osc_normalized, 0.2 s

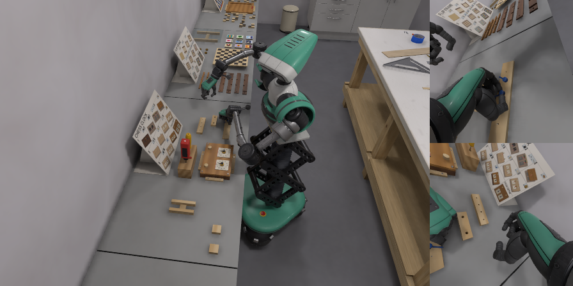R 390 -300 995, 1 -1 -100, 90 43 0, 16, tips 17 25 107, 17 69 108, 6 43 74, -10 41 66, -22 39 60. L 290 -183 874, 2 -7 -100, -21 98 -7, 2, tips 17 -34 106, 18 -58 108, 6 -44 69, -10 -41 62, -22 -40 56. Base. Camera 661 1355 2155, -14 -72 -68, -98 18 1

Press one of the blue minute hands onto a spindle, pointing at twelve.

[0.000, 0.000, 0.000, 0.000, 0.000, 0.000, 0.66, 0.000, 0.000, 0.000, 0.000, 0.000, 0.000, 0.000, 0.000, 0.000, 0.000, 0.000, 0.000, 0.000, 0.000, 0.000, 0.000, 0.000, 0.007, 0.000, 0.000, 0.000, 0.99, 0.000, 0.000, 0.000, 0.000, 0.000, 0.000, 0.000, 0.000, 0.000, 0.000, 0.000, 0.000, 0.000, 0.000, 0.000, 0.000, 0.000, 0.000]
